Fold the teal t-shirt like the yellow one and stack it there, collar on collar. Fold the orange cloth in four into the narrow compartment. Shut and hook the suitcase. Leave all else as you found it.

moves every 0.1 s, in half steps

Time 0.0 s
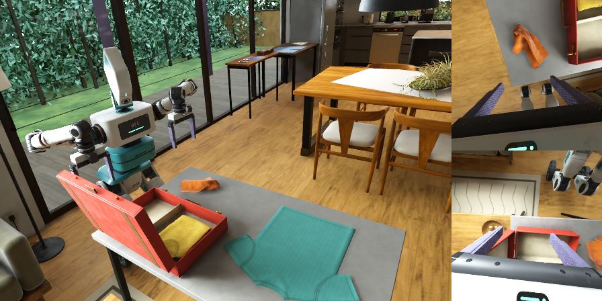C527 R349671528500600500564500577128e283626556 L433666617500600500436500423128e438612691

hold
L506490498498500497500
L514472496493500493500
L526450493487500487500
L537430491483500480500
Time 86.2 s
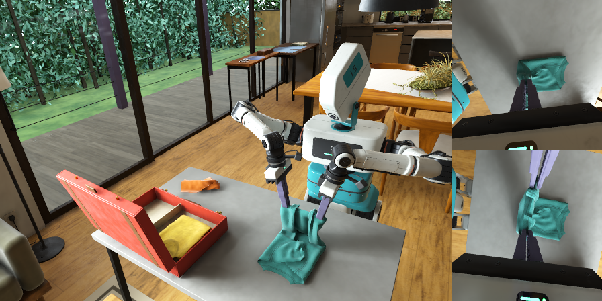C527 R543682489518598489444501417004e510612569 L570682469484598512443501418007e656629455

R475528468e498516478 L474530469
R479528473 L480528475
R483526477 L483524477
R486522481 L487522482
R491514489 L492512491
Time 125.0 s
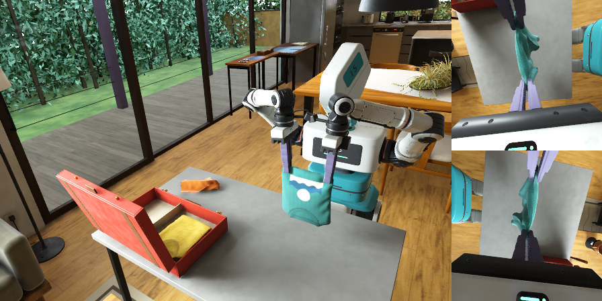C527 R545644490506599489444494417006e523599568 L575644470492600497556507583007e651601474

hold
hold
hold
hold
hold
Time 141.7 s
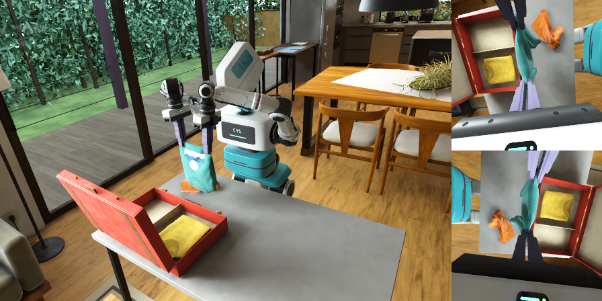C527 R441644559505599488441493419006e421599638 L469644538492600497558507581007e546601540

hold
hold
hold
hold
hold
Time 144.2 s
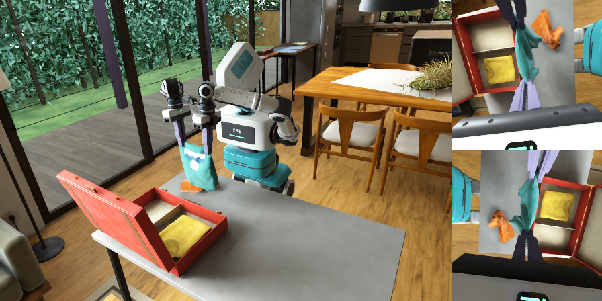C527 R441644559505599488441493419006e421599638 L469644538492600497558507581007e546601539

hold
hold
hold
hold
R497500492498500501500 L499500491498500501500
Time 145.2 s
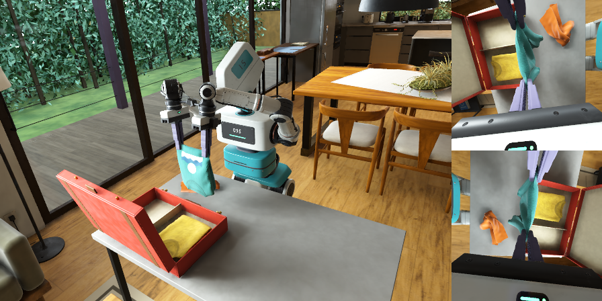C527 R438644550502598481442486420006e422600634 L468644529487599490558515580007e547602538

R485498450486500509500 L485498450489500509500
R484498451488500507500 L485498450489500509500
R484500451488500507500 L485500450488500507500
R484500451486500509500 L484500451488500507500
R482498452486500509500 L482500452488500507500
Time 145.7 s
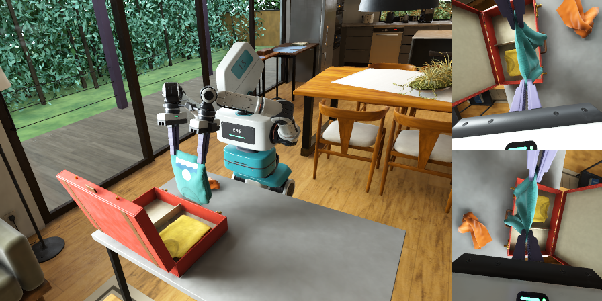C527 R434643537495595470443473423006e425601628 L463643515480596480557528577007e547604537

R481500455489500509500 L480498453488500510500
R480500453489500509500e511502484 L478500454488500510500
R477500453486500509500e510502486 L480502453488498507500
R478502454486500509500e506506487 L478502454486498509500
R478504454486500509500e503508486 L477504456486500509500
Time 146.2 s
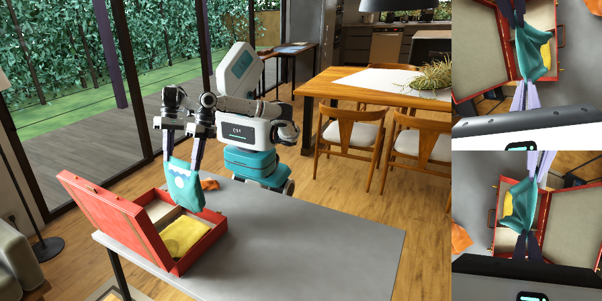C527 R428644524487591460446460426006e428602623 L458644502473591469554541574007e546606535

R477506453486500509500 L478506454488500510500
R476510454488500510500 L476508454488500510500
R476510454488500510500 L476510454486500509500
R477510456486500509500 L475510457486500509500
R476512458486500509500 L475510457488500510500
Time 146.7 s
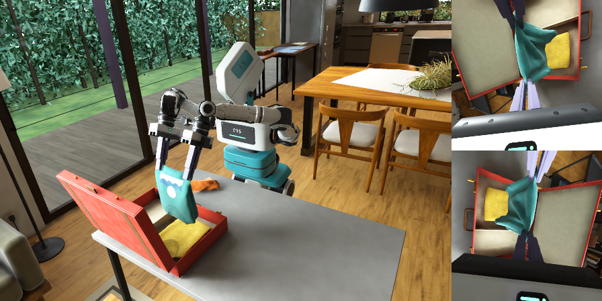C527 R422646511480584450449447432006e428606618 L451646490466585459550553568007e545609533

R474512459486500509500 L476514458488500510500
R474514459488500507500 L476516461488500507500
R477516463488500507500 L474516462488500507500
R476522466488500507500 L475520464489500509500
R476524466491500508500 L476524466491500508500
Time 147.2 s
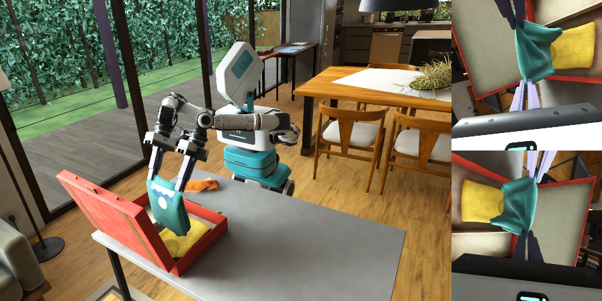C527 R415652501475577441453437438006e427610615 L445652479460577451546563562007e543613531

R476528466491500508500 L478530464490500506500
R478530464490500506500 L477530467490500506500
R479530471492500505500 L480528472492500505500
R483526477493500504500 L483524477493500504500
R489520483495500503500 L488520484495500503500
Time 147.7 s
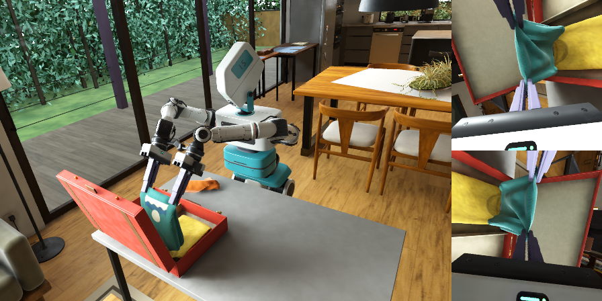C527 R410660492471571436457431443006e427616611 L439659471457572445543570557007e541618529

R493512488 L493514488498500504500
R496506493498500501500 L496508493
L500502496498500501500
hold
hold
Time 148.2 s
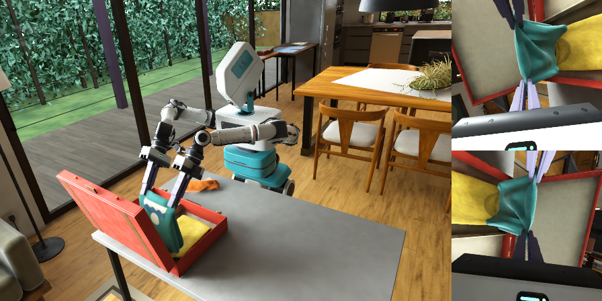C527 R409661491471570435457430443006e427617610 L439661470456571444542571556007e540620528

hold
hold
hold
hold
hold
hold
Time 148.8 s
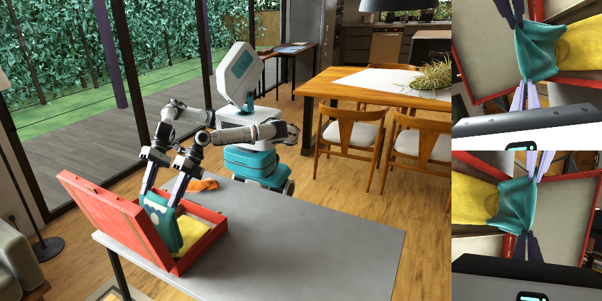C527 R409661491471570435457430443006e427617610 L439661470456571444542571556007e540620528

hold
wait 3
R497496499495500503500 L497494499497500502500
R496490498493500507500 L496490498493500504500
R494484494489500509500e502484511 L496484493490500506500e511488503
R494482490486500509500e502482511 L495482489486500511500e514486503
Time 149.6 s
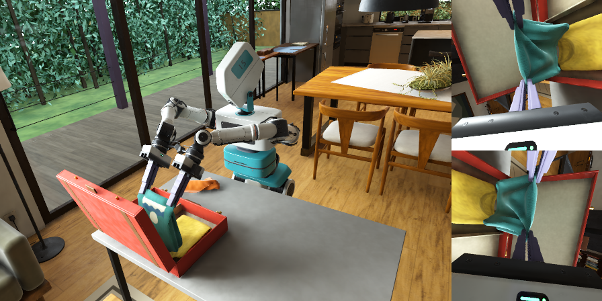C527 R408659490468566432460425447006e426615611 L438659469454567441541574553007e541618528

R491480486483500511500 L493480488482500513500
R489482486481500514500 L489480486481500514500
R488486484479500516500e495494508 L488486481481500514500
R487490482480500513500e489508502 L487492480480500513500
R484494479480500513500e486518497 L484494479480500513500e501516490
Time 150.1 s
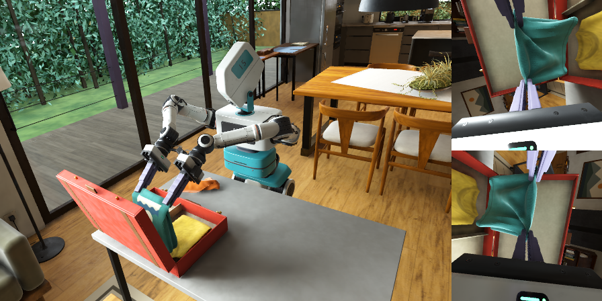C527 R405654486461548422470413462006e426613614 L435655464447549431530587538007e544617528

R483496477481500514500e486524492 L483496480481500514500e501530483
R486496478482500513500e487524491 L486498478484500512500e499532484
R488498481485500510500e490524492 L487498480486500511500e497528488
R489498486490500506500e491522494 L490496485488500507500e498524489
R491498489492500505500e491520496 L492498491492502505500e499520491
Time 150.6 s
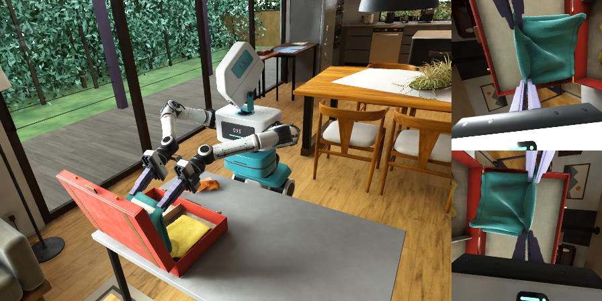C527 R402654481457533416478406475006e423620611 L431654459443533425521594525007e544624524

Re494512499 Le500512496
L499500498498500501500
hold
hold
hold
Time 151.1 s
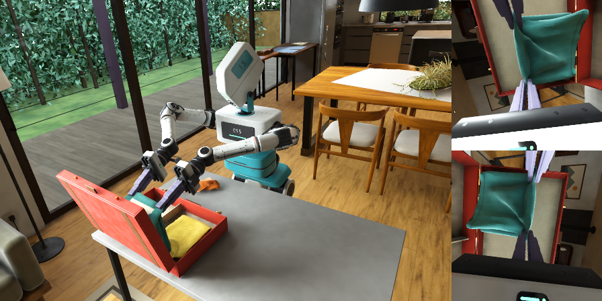C527 R401654480457530415479405477006e422621611 L431654458442531425520595524007e544626524

hold
hold
hold
hold
hold
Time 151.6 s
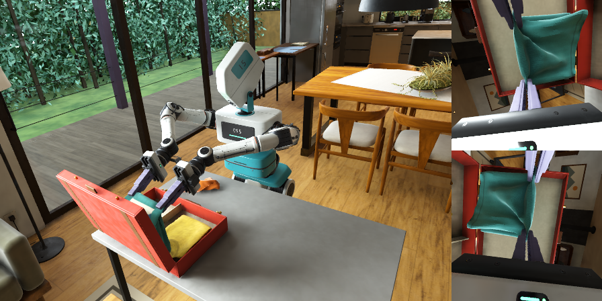C527 R401654480457530415479405477006e422621611 L431654458442531425520595524007e544626524

hold
hold
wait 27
R499504498501500502500 L500504500
R499510498503500501500 L502512499500498500500e500516493
R500518500 L503518501e501522490
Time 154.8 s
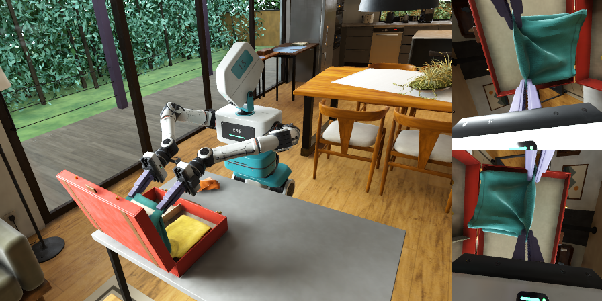C527 R401655480457531415480405475006e422622611 L431656458443532424520595524007e543627523

R501524502502500499500 L503524501500500500500e504522491
R500530504502500499500 L502528503502500499500e505528490
R503532505503500498500 L504530502503500498500e504534488
R504534507503500498500 L505534504503500498500e504534488
R505534508505500497500 L504536507505500497500e504530491
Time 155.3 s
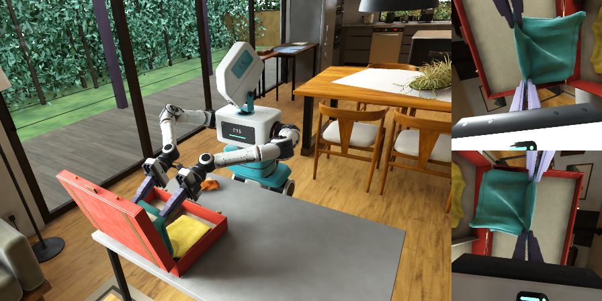C527 R402664481457535416478406473006e421624610 L432664460443535425522594527007e545635520

R506534510507500496500 L506534510504500495500e503522493
R509532511507500496500 L509532511505500497500
R511528514507500496500 L511526514507500496500
R511522517507500493500 L512522519508500495500
R514516522509500492500 L514516522510500494500
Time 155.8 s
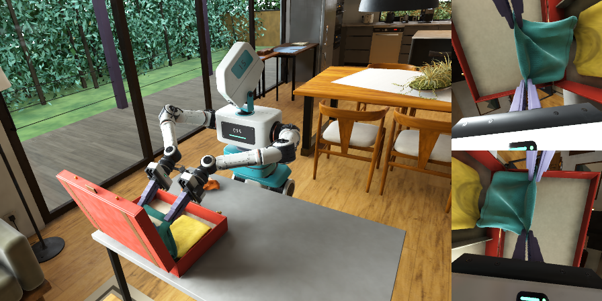C527 R405672485460543419473410466006e420625611 L435672464445542428526591533007e546639519

R518512524510500494500 L517514523509500492500
R521510527510500494500 L520510525509500492500
R521510527512500493500 L523510528512500493500
R521510529512500493500 L521510529512500493500
R521512529514500491500 L520512528512500493500
